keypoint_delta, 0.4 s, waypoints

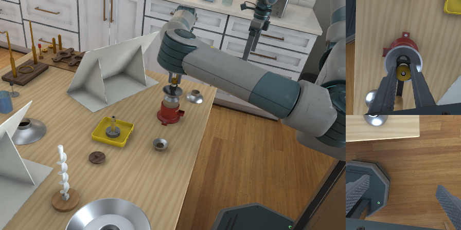R 434 533 1283, 0 100 0, 46 0 89, 128. L 94 601 1069, 0 100 -1, -100 0 -2, 25. Base. Camera 791, 9 59 81, 99 -14 0

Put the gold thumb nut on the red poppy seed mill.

R500500500499500500499500500 L499501500488500499511500504 B500500500
